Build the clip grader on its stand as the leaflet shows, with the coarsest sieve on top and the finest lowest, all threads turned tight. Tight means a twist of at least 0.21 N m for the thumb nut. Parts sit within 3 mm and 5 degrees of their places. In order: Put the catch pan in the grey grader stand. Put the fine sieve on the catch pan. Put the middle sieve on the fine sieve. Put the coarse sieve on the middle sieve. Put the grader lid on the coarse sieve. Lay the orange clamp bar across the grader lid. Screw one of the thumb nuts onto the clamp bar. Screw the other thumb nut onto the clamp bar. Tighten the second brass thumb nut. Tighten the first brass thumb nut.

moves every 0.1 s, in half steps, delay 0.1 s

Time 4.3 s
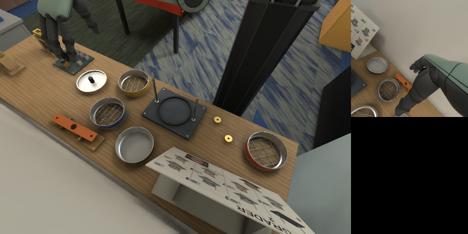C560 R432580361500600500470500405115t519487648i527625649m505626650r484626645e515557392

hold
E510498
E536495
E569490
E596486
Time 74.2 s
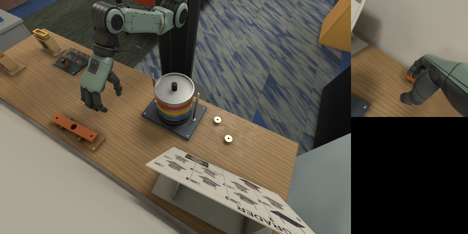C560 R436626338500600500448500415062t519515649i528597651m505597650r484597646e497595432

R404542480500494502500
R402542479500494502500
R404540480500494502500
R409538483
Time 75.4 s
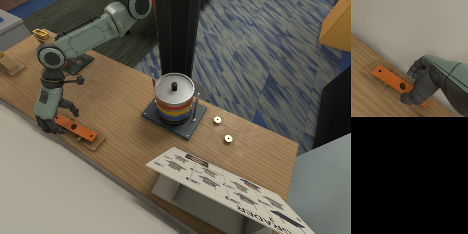C560 R392648329500600500455500411062t519515649i528597651m505597650r484597646e465575413

hold
hold
hold
R500508498t500502500i500499500m500499500r500499500
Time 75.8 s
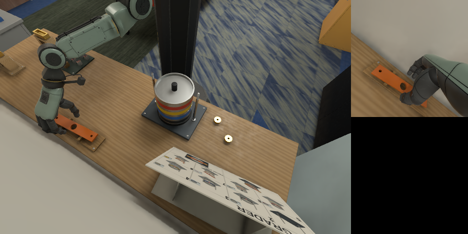C560 R392648329500600500455500411062t519515649i528597651m505597650r484597646e466575413

R500518498t500506500i500496500m500495500r500496500
R502530500t500509500i500492500m500492500r500492500
R502536500500498500500t500510500i500490500m500490500r500490500
R500532500t500511500i500489500m500490500r500489500
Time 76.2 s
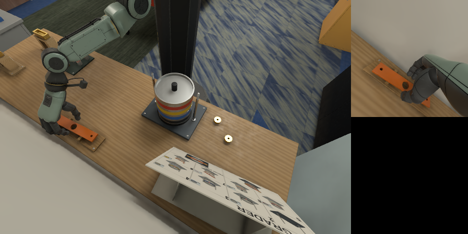C560 R392653329500600500456500410049t519522649i528591651m505590650r484591646e465574413

R498520500t500504500m500494500r500495500
R500510500t500504499i500497499m500499499r500495500
Rt501509498i499494498m500498499r500494500
Rt502518495i499489497m501495498r500497499
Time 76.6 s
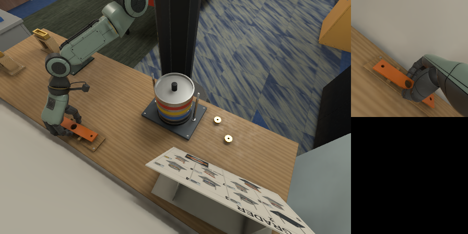C560 R392657329500600500456500410037t519528649i527583650m505584650r484583646e463572411

Rt502525493i499486496m501493498r500496499
Rr500496499
Rt501523494i500486497
hold
Rt501522494r501496499
R502500500
Rt501521495i500487497m500495499
R502492499t501520495i500488497r500497499
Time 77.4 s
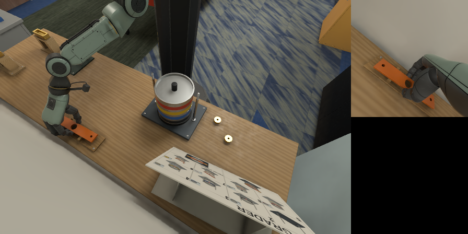C560 R392657329500600500456500410034t520529648i527583650m506583649r484582646e463572411

R502482499t500519495
R498468500
R498460501t500518496i500489498m500496499
R498464501t500517496
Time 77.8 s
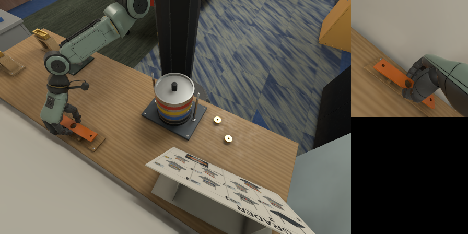C560 R392653329500600500456500410035t520529649i528583650m505583650r484582645e465574413

R500476500
R500488500t500516496i499490497
Rt500515497m500497499r500498499
Rt499514497i500491498
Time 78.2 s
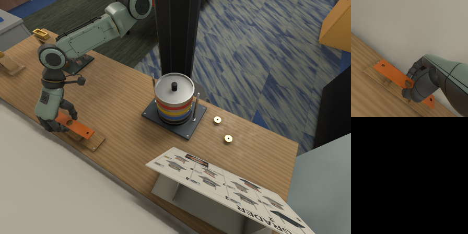C560 R392648329500600500456500410035t520529649i527583650m505583650r484582645e465575413

Rt499515496
R500496500t500517496i500490498
R504486499m500496499
R512476501
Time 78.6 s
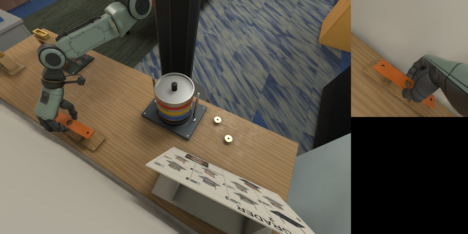C560 R392648329500600500456500410035t520529648i528583650m505583650r484583645e465575413

R532468505
R551462510500502500500
R567460511
R579462514
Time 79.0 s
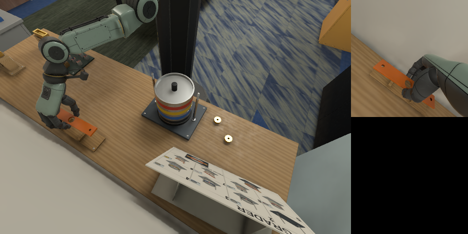C560 R400640330499600499455499411035t520529649i528583650m505583650r484583645e475583419

R587462514500500498500
R591460515500502498500
R593458515
R595456516
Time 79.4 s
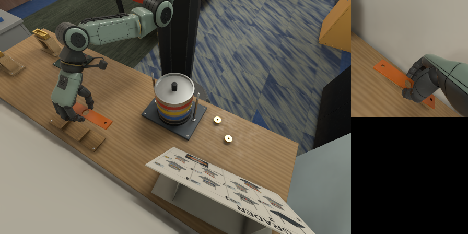C560 R417633333499600499454499411035t520529649i528583650m505583650r484583645e486590425

R595454516
R595456514
R595456514501502496500
R595458516
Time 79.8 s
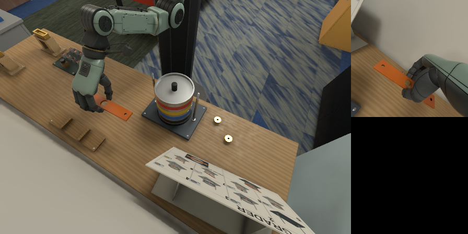C560 R441622337499600499454498411035t520529649i528583650m505583650r484583645e499596433

R596460518
R596460518t499516497
R596462518
R598466519
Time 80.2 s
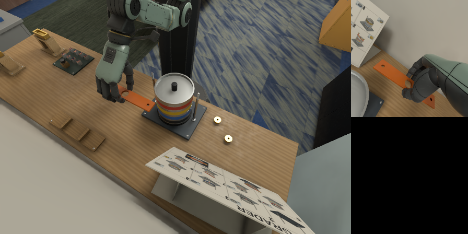C560 R462612341500600499453498412035t519529649i528583650m505583650r484583645e507598439

R598468521500500498500
R597470523t500514496i500492498m500497499r501498500
R597472523t500513497
R595474522i500493498
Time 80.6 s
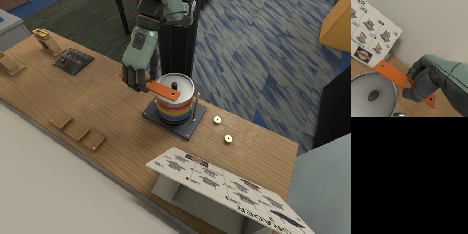C560 R481606346500600498453498412035t519529649i528582650m505583650r484583645e512599443

R581486521t500514497i500492498
R560502514t500516496
R537514509t501517496i499491498r500497499
R514522503m500496499
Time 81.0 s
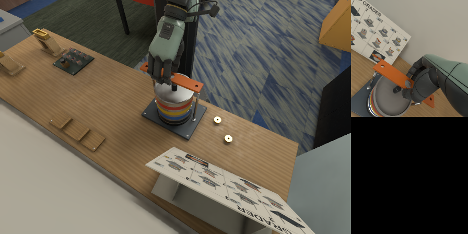C560 R500604351500600498453498412035t519529649i528583650m505583650r484583646e516600449

R502520500t501517496i499490498
R500508500i500490498
R502500500
hold
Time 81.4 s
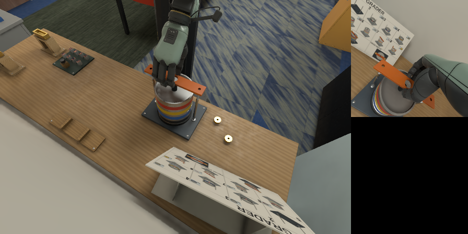C560 R501607351500600499453499412035t519529649i527583650m505583650r484582645e516600450

hold
R500504500
R500512500500502500500
R500516502
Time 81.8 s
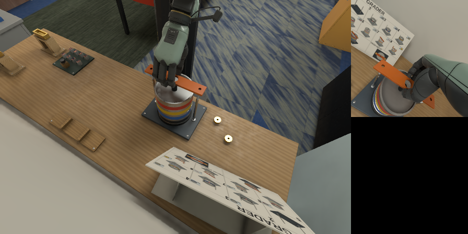C560 R501608351501600499453499412035t519529649i527583650m505583650r484582645e516600451

R500512500t500516496
R500510500
R500508500
R500504500
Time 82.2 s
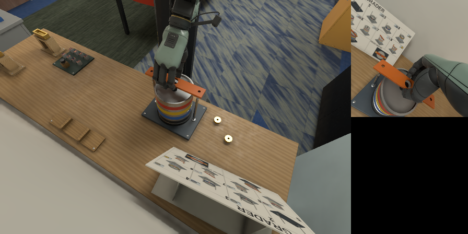C560 R501611351501600499452499412035t519529648i527583650m505583650r484582645e516600453

hold
hold
R500500500
R500506500
R500514500
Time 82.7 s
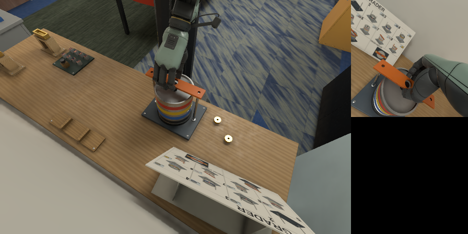C560 R501611351500600499452499412035t519529648i527583650m505583650r484582645e516600453

R500520502500502500500
R500520502
R500516500
R500510500
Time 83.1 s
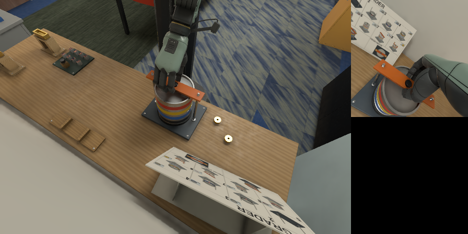C560 R501616351501600499451499413035t519529648i527583650m505583650r484582645e516600456

R500504500
hold
R500500500
hold
Rt500512497i500493498m500497499r500498500
Rt500504500i500498500m500499500r500499500
R500498500t500499500i500501500m500501500r500501500
hold
Ri500501500m500501500r500501500
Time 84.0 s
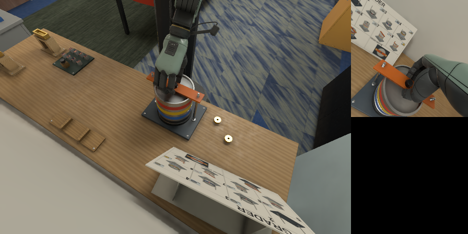C560 R501617351500600499451499413038t519527649i527584650m505584650r484583645e516600456

Rt500499500i500501500m500501500r500501500
R500498500t500497500i500503500m500503500r500503500
R500488500t500493500i500507500m500506500r500507500
R502478499t500491500i500509500m500509500r500510500
R512468493500498500500t500494500r500508500
R526466485500496500500
